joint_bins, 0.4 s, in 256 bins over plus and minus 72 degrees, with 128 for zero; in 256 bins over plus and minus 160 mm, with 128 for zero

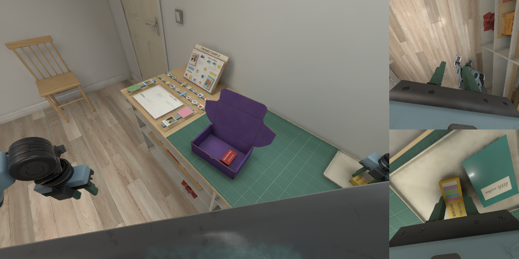R joints 68 84 -101 61 109 -48 44, 269 -741 20, 3 -5 -100, -96 -30 -2, 38. L joints 72 68 -78 127 73 -84 64, 334 298 137, 1 -1 -100, 8 -100 1, 40. Torso joints 507. Base. Camera 106 -12 631, 66 -10 -74, -16 -99 0

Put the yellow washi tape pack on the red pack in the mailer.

136 140 136 144 114 116 138 0 128 128 128 128 128 128 128 93 128 128 128 128
